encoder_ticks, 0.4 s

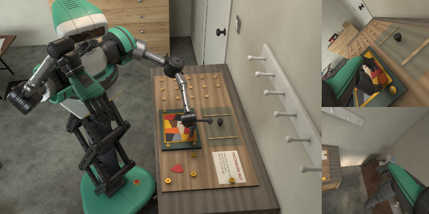R joints 124 44 -71 66 -99 104 -160, 508 -306 639, 0 0 -100, 100 0 0, 96, tips 15 -12 123, 21 106 124, 4 106 125, -13 107 122, -28 104 102. L joints 66 32 -83 74 63 -115 166, 460 252 76, 0 0 -100, 57 -82 0, 45, tips 15 -17 124, 24 -76 125, 6 -77 125, -10 -40 66, -21 -39 59. Torso joints 389. Base. Camera 1184 -723 1319, -52 54 -66, 74 67 -4
3464,2547,1240,2795,917,3233,229,96,15,-12,123,21,106,124,4,106,125,-13,107,122,-28,104,102,2798,2416,1106,2893,2768,744,3942,45,15,-17,124,24,-76,125,6,-77,125,-10,-40,66,-21,-39,59,389,0,0,2048

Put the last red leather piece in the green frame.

3464,2547,1240,2795,917,3233,230,96,15,-12,123,21,106,124,4,106,125,-13,107,122,-28,104,102,2830,2486,1023,3122,2686,777,3801,44,15,-17,124,24,-76,125,6,-77,125,-10,-40,65,-21,-39,60,389,0,0,2048
